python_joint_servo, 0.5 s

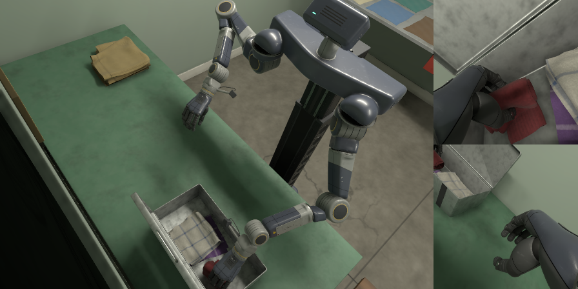R joints 97 92 -114 135 32 -29 55, 388 -243 1013, 24 9 -97, 93 26 26, 39, tips 15 20 124, 21 74 125, 4 74 126, -13 74 122, -27 77 109. L joints 41 45 -71 64 16 -42 37, 661 259 842, 18 2 -98, -98 -11 -19, 23, tips 15 -29 124, 21 -67 126, 4 -66 125, -13 -62 122, -28 -63 109. Torso joints 635. Base. Camera 934 405 2041, -43 -41 -80, -77 63 10
right.servo_j([1.684, 1.599, -1.996, 2.351, 0.556, -0.500, 0.953])
right.gripper.move(0.039)
right.move_thumb(0.015, 0.020, 0.124)
right.move_index(0.021, 0.074, 0.125)
right.move_middle(0.004, 0.074, 0.126)
right.move_ring(-0.013, 0.074, 0.122)
right.move_little(-0.027, 0.077, 0.109)
left.servo_j([0.711, 0.792, -1.231, 1.114, 0.282, -0.737, 0.640])
left.gripper.move(0.023)
left.move_thumb(0.015, -0.029, 0.124)
left.move_index(0.021, -0.067, 0.126)
left.move_middle(0.004, -0.066, 0.125)
left.move_ring(-0.013, -0.062, 0.122)
left.move_little(-0.028, -0.063, 0.109)
torso.move(0.635)
base.move(0.000, 0.000, 0.000)

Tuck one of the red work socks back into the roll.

right.move_middle(0.004, 0.073, 0.126)
right.move_little(-0.027, 0.076, 0.109)
left.servo_j([0.705, 0.790, -1.228, 1.101, 0.272, -0.722, 0.646])
left.gripper.move(0.021)
left.move_thumb(0.014, -0.030, 0.124)
left.move_index(0.021, -0.066, 0.125)
left.move_ring(-0.013, -0.061, 0.122)
